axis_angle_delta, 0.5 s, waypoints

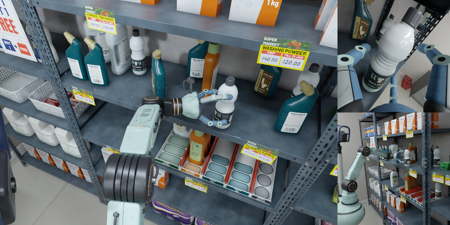R 629 -48 499, 49 -87 0, -87 -49 0, 115, tips 0 -65 147, 57 33 147, -57 32 147. Base. Camera -38 -141 1071, 66 30 -69, 41 -91 0

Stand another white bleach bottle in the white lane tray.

position: 0.6 -1.1 0.1; rotation: 0.00 -0.36 0.93 0.2; gripper: 11.1; thumb: 0.0 0.4 0.0; index: -0.4 -0.3 0.0; middle: 0.5 -0.2 0.0
base: 0.0 0.0 0.0
